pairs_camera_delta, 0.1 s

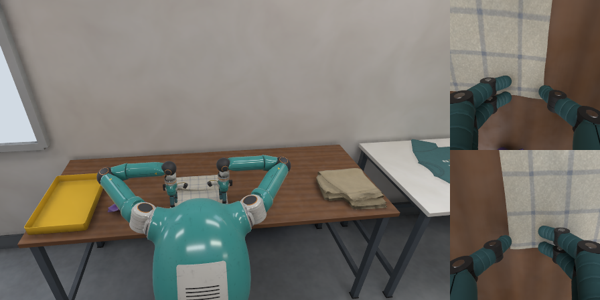R -9 271 1568, -1 84 54, -10 -54 84, 34, tips 0 -26 146, 12 25 146, -12 25 147. L -272 286 1545, 0 84 54, 11 54 -83, 34, tips 0 27 146, 12 -25 147, -12 -25 147. Base. Camera 1877, 0 -85 -52

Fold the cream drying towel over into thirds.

R: position x=+0 y=+1 z=+1 rotation rx=-0.1 ry=+0.0 rz=+0.0 grip=-1 thumb thumb_x=+0 thumb_y=+0 thumb_z=+0 index index_x=+0 index_y=+0 index_z=+0 middle middle_x=+0 middle_y=+0 middle_z=+0 | L: position x=+0 y=+1 z=+1 rotation rx=-0.1 ry=+0.0 rz=+0.0 grip=-1 thumb thumb_x=+0 thumb_y=+0 thumb_z=-1 index index_x=+0 index_y=+0 index_z=+0 middle middle_x=+0 middle_y=+0 middle_z=+0
